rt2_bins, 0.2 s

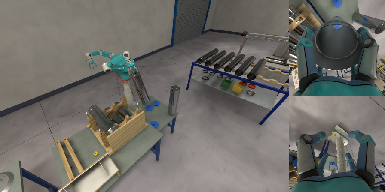R 390 -397 566, -3 4 -100, -99 13 4, 76, tips 0 -44 123, 44 0 123, 0 44 123, -44 0 123. L 77 515 774, -18 24 -95, -91 -41 7, 122, tips 0 68 123, 68 0 123, 0 -68 124, -66 0 124. Base. Camera 633 1690 1464, -39 -66 -64, -84 54 -4

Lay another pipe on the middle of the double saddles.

0 128 128 128 128 128 128 102 128 128 128 128 128 128 128 128 128 128 128 128 152 106 145 132 133 108 39 128 128 128 128 128 128 128 128 128 128 128 128 128 128 128
